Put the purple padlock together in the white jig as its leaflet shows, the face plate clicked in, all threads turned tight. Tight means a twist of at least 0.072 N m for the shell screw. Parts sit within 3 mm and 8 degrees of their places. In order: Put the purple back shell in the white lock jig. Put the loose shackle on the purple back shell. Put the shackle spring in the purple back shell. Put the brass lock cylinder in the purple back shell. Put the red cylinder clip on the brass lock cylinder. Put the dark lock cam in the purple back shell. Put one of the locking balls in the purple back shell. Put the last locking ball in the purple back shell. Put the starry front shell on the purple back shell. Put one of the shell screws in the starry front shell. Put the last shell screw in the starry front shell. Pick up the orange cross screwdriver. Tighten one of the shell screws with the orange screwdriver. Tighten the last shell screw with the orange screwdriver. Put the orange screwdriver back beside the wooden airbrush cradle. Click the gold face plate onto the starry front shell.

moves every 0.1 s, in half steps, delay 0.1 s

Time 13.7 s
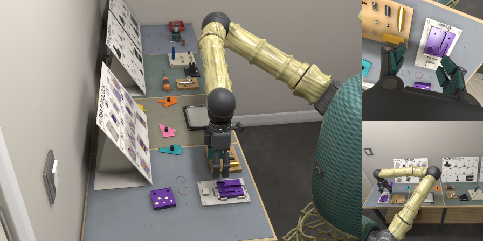C535 R527712497500600499509499400082e534646615

R426464598503520499500e548510579
R425476602503528499500e547516574
R425484602502534501500e545518567
R426490604502540501500e545518563
R426494604502542501500e543518556
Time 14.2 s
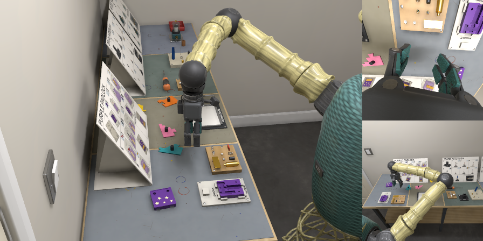C535 R507704525501600498484499401065e547649636

R426494604504544501500e541514549
R427492607504544501500e538516544
R429486607502544501500e536514539
R432482606501544503500e533512534
R432478606503544503500e529508528
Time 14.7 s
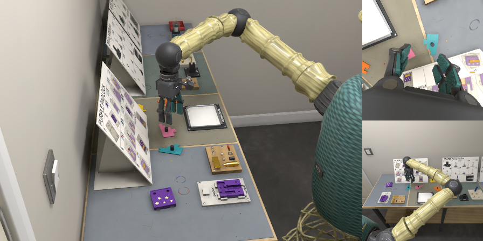C535 R488701555501600498446499416065e559654650

R434474607504544501500e523504520
R436468605502544501500e518500514
R438464606502544501500e515498511
R438460606504544501500e512496508
R438458606504544501500e506492502
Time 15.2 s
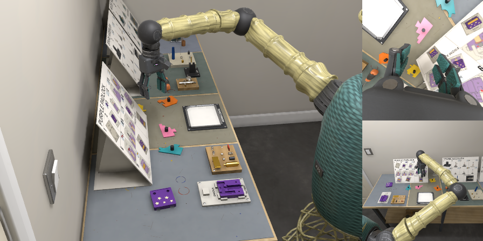C535 R472693584500600499417500444065e565655656

R436460601504544501500e496488492
R429464597502544501500e487484483
R415476582502538501500e468486469
R401494565504530501500e450490454
R393520537504520501500e435498441
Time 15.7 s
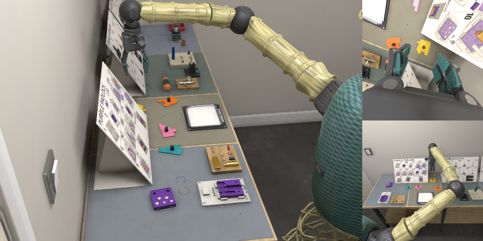C535 R452684610501600498402500479065e563653653

R395536512e429502433
R413538497503502503500e438508440
R434532491e450510452
R454524492e465510465
R469516492
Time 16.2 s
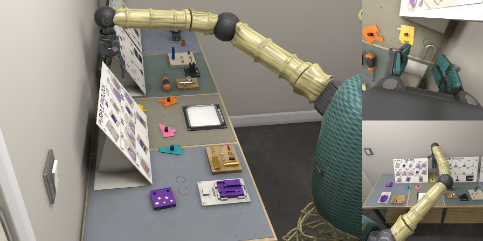C535 R429693614501600499401501485065e544654636

R483508493
hold
hold
hold
hold
hold
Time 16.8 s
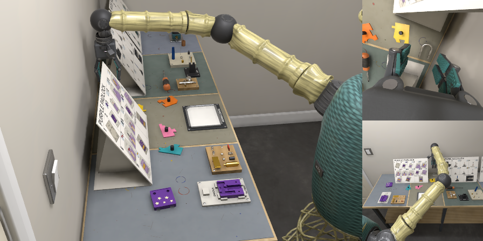C535 R426694613500600500401500485065e543655634

hold
R501498496
hold
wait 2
R494522498500502500500
R490548499
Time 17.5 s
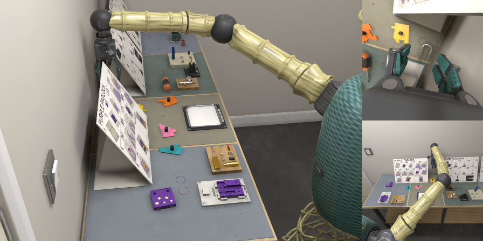C535 R426694613500600500401500485065e543655634

R484574497500504500500
R484586499500506500500e485536499
R485592501e487544502
R486592504e489542503
R490584505e492536504
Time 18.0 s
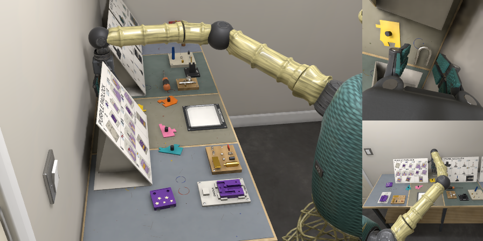C535 R422714613501600500401501488065e540663633

R492570504e495530503
R497548501e499522504
R501530498
R503514499
hold
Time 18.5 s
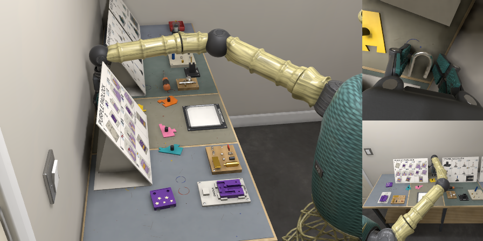C535 R420731614500600500401500488065e538670634

hold
hold
R501498498500500500483
hold
hold
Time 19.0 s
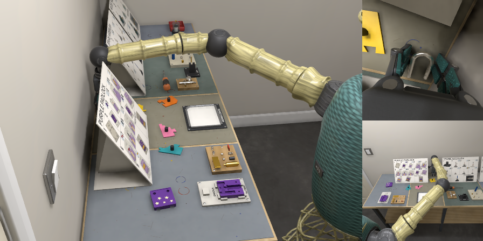C535 R420731614500600500401500488054e538670634

hold
hold
R500500500500500500492
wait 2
R501486498
R504464495
